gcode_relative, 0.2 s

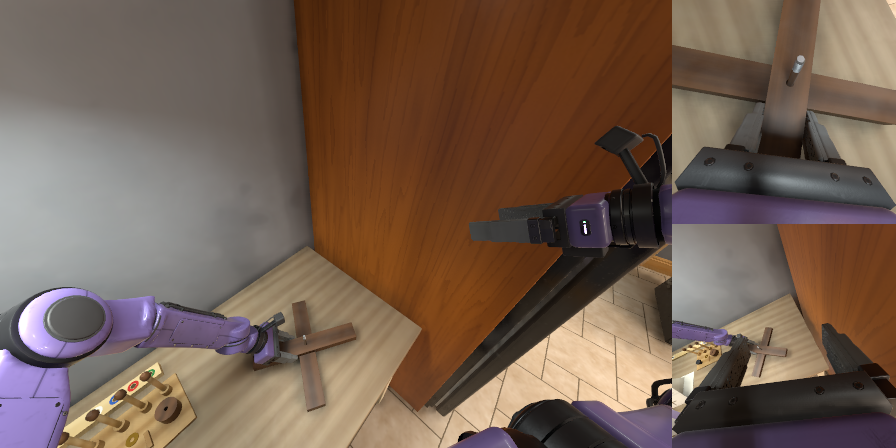R 322 -360 1337, 76 31 -57, 28 -95 -15, 94. L 456 16 831, -2 -59 -81, -100 3 0, 50. Base. Camera 130 -26 1565, 74 -24 -63, -31 -95 0

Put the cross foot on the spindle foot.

T2 G91 G1 X-0.7 Y0.1 Z5.5 A0.0 B0.0 C0.0 S39.7
